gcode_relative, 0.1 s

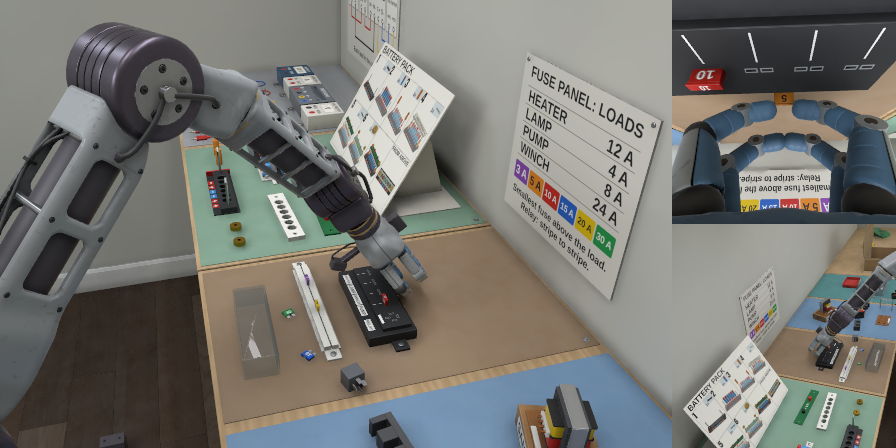R 895 -404 36, 29 -51 -81, 87 49 1, 13, tips 18 -14 131, 18 15 131, -18 6 131, -18 -6 131. Base. Camera 13 -491 681, 83 21 -52, 24 -97 -1

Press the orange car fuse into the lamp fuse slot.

G91 G1 X-1.0 Y2.0 Z0.5 A2.9 B1.8 C0.0 S0.0
